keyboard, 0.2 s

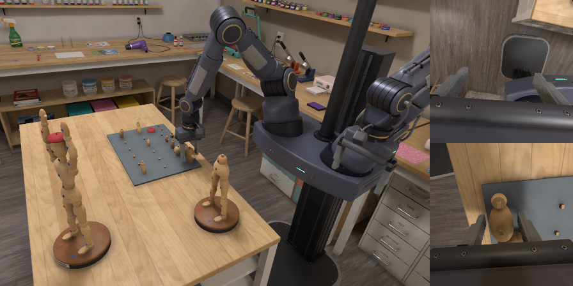R -56 663 997, 0 100 0, -86 0 -52, 53. L 401 441 604, 0 100 0, -60 0 80, 110. Base. Camera 707, 4 52 85, 100 -7 0

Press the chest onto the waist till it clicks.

R> f1 x40
